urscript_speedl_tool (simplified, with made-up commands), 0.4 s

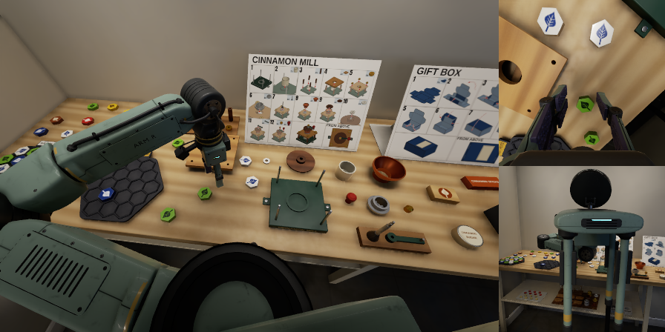R -100 469 336, -3 100 -1, 43 1 -90, 50. Base. Head -10 52. Camera 540, 0 79 62, 100 0 0

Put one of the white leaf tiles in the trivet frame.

speedl(in_tool([0.152, 0.044, 0.003, 0.03, 0.04, 1.51]), a=5)
rq_move(148)
set_base([0.000, 0.000, 0.000])
set_head([0.00, 0.00])
